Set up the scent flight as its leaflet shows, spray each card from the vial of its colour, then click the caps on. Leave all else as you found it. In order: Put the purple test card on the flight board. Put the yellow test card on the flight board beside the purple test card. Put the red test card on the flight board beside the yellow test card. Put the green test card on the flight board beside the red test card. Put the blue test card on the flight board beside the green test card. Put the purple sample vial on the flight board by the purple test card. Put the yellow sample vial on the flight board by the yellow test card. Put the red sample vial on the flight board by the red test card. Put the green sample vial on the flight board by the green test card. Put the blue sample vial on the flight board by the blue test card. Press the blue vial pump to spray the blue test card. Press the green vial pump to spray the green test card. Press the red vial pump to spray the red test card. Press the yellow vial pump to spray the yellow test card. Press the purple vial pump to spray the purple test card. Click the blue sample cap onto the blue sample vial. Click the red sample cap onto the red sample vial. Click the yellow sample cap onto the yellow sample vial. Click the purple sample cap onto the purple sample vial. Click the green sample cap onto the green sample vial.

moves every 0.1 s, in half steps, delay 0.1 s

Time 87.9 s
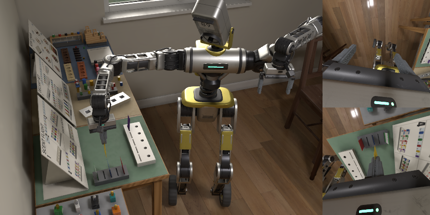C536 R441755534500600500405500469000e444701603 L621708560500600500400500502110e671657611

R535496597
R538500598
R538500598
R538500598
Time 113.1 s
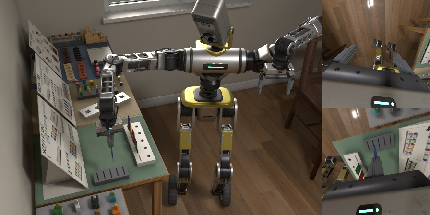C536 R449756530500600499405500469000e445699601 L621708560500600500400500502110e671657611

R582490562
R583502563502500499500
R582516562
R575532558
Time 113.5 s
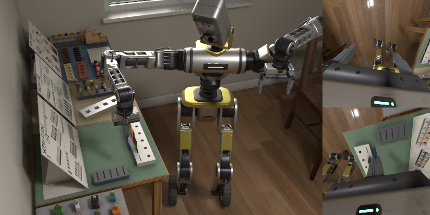C536 R466754543500600499405499469000e442699610 L621708560500600500400500502110e671657611

R554560543
R533582525
R515584510
R505568504
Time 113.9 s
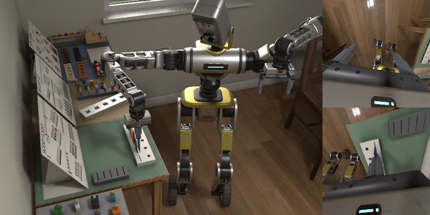C536 R476767550500600500405500469000e440702613 L621708560500600500400500502110e671657611

R500542500
R500520500
R500508500
R500502500
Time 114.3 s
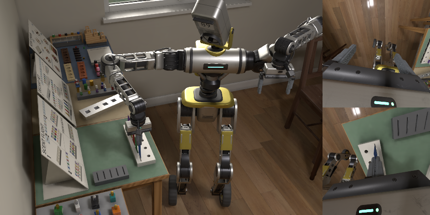C536 R476775551500600500405500469000e441704611 L621708560500600500400500502110e671657611

hold
hold
hold
R500508500
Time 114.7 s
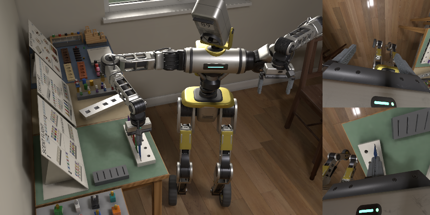C536 R476775551500600500405500469000e441704611 L621708560500600500400500502110e671657611

R500516500e501498497
R499518503e503496494
R500514500
R500512500
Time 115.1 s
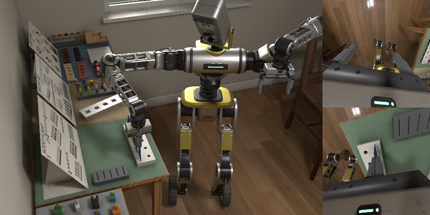C536 R476778551500600500405500469000e441704611 L621708560500600500400500502110e671657611

R500510500
R500506500
R500506500
hold
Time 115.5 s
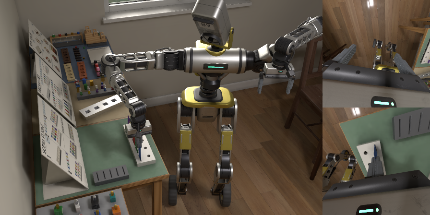C536 R476779551500600500405500469000e441704610 L621708560500600500400500502110e671657611

hold
R500504500
R499502498
R499504498
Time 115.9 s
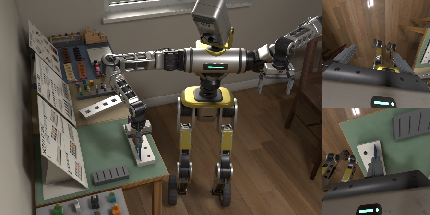C536 R476779551500600500405500469000e441704610 L621708560500600500400500502110e671657611

R499506498
hold
hold
R500506500
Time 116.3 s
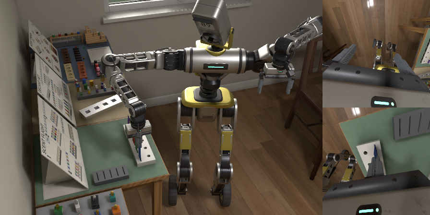C536 R476779551500600500405500469000e441704610 L621708560500600500400500502110e671657611

R499506503
R498506501
R497506499
R500502496
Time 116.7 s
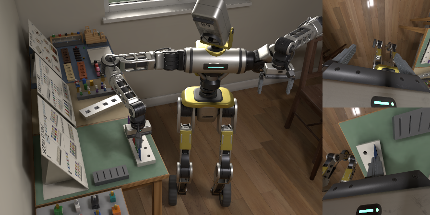C536 R476780551500600500405500469000e441704611 L621708560500600500400500502110e671657611

R502498496
R503498498
R503498501
hold
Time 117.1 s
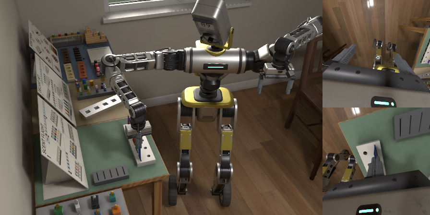C536 R476780551500600501405500469000e441704610 L621708560500600500400500502110e671657611

R500500500
hold
hold
R498512501
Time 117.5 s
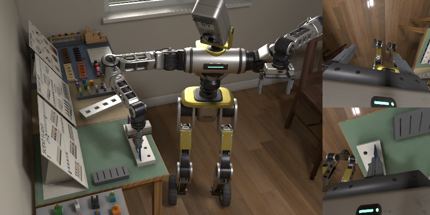C536 R476780551500600500405500469000e441704610 L621708560500600500400500502110e671657611

R498520501500500500524
R498516501
R500506500
hold
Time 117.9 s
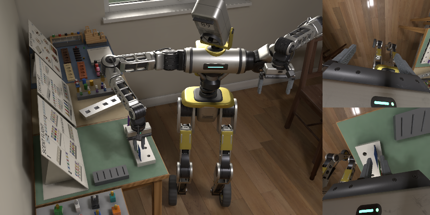C536 R476783551500600500405500469024e441705610 L621708560500600500400500502110e671657611

R500496500
R500476500
R495454503500504500500
R475450512500516500500
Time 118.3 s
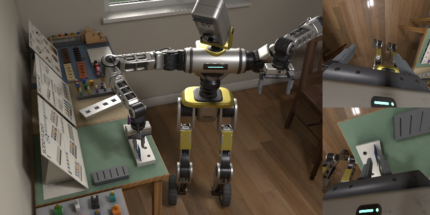C536 R475778551500600500405500470024e441704612 L621708560500600500400500502110e671657611

R453460522500526500500
R438476529500530500500
R433488532500530500500
R431496533500530500500
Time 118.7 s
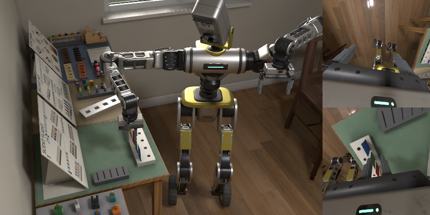C536 R465772556500600500401500487024e438706620 L621708560500600500400500502110e671657611

R431498533500532500500
R431500533500532500500
R433500532501530502500
R442500527501524502500
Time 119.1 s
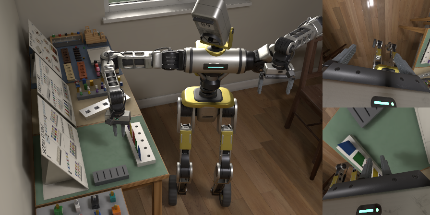C536 R451771563501600499401501510024e437711633 L621708560500600500400500502110e671657611

R455500521501516502500
R471500514500508500500
R485500506
hold
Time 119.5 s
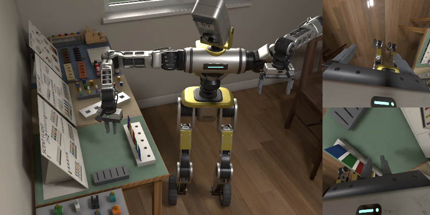C536 R442771567500600500402501521024e437714639 L621708560500600500400500502110e671657611

hold
hold
hold
B500500499
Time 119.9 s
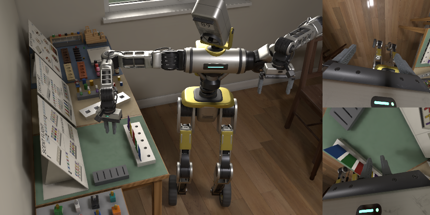C536 R442771567500600500402500521024e437714639 L621708560500600500400500502110e671657611

B499500497
B499500496
B499500495
B498500488
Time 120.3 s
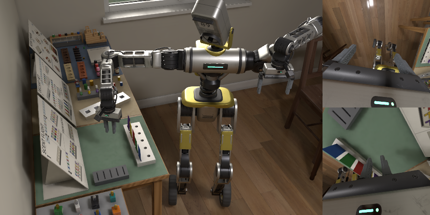C536 R441771568500600500402500521024e437714640 L620708559500600500400500503110e671657611

B495500476
R498500504 B492500461
L498498501 B490501448
L497500499 B488501438
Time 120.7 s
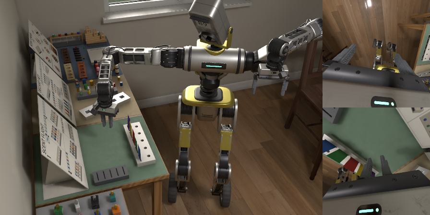C536 R435771582500600500404500530024e437714651 L613708558500600500401500512110e668657606

R500500500 B486501431
B486501427
R500500503 B486501426
L500500500 B486501428
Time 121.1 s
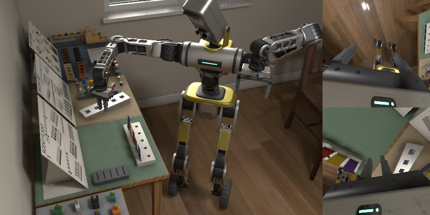C536 R426771616500600500413500549024e442714682 L594708556500600500405500532110e659657592

B487501434
B489500443
B491500454
R499502497 L501500498 B493500466
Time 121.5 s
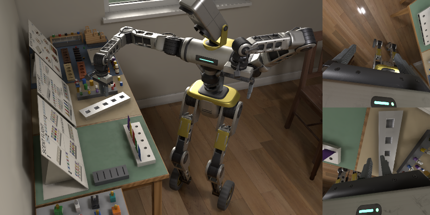C536 R423771649500600499423500564024e452714712 L578708558500600500413500549110e647657581

B496500481
R502500497 L503500499
R500500496
hold
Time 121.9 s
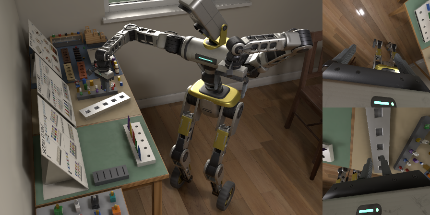C536 R424772657500600500426500568024e457714721 L574708559500600500415500553110e643657578

hold
hold
R488500521500502500508
R474500543500504500500
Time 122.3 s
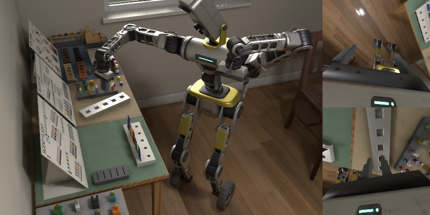C536 R424772657500600500426500568028e456714721 L574708559500600500415500553110e643657578

R465500558500514500500
R463500562500524500500
R462500564502530501500
R462502564502532501500
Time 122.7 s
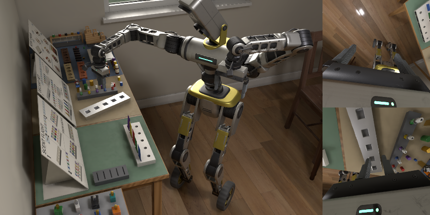C536 R416772669500600500435501576032e460716725 L574708559500600500415500553110e643657578

R462506564500532500500e514510515
R462510564500530500500e512514511
R464518560500530500500
R467528555502530501500
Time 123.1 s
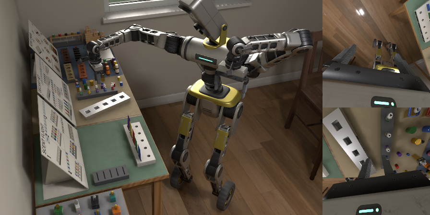C536 R408773682500600500455500589032e463718729 L574708559500600500415500553110e643657578

R477536537502524501500
R486536520500516500500
R495528509500508500500
R499516502
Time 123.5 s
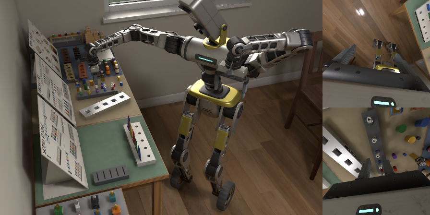C536 R404780690501600500469500595032e464718729 L574708559500600500415500553110e643657578

hold
hold
hold
R501516503
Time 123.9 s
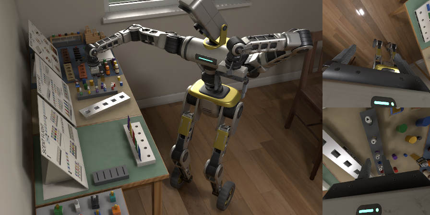C536 R404782689500600500470500595032e463718729 L574708559500600500415500553110e643657578

R502534505499500502500
R502546505
R501550503e497502496
R500538500e493506492
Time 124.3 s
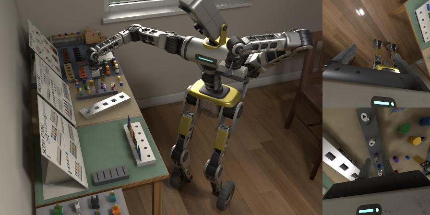C536 R404789690500600500470500595032e463718729 L574708559500600500415500553110e643657578

R500522500
R500508500
hold
hold
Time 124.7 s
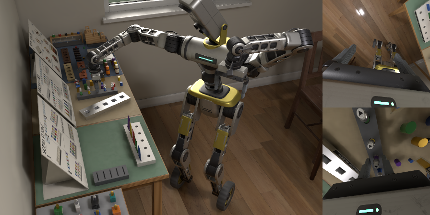C536 R404793690500600500470500595032e463718728 L574708559500600500415500553110e643656577

R500500500500500500468
hold
hold
hold
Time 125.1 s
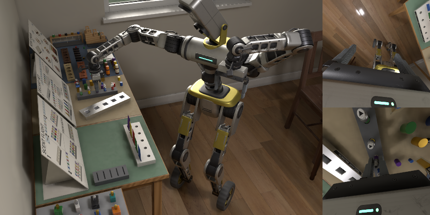C536 R404793690500600500470500595016e463718728 L574708559500600500415500553110e643656577

R500484500
R500456500500498500500
R500426500500488500500
R500404500500478500500
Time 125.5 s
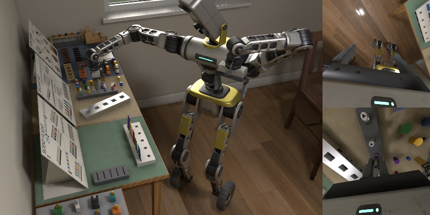C536 R404787690499600499468500595016e463718729 L574708559500600500415500553110e643656577

R509400489501470498500e504502505
R524408470501468498500e500504500
R541430447501468498500
R556458428500468500500
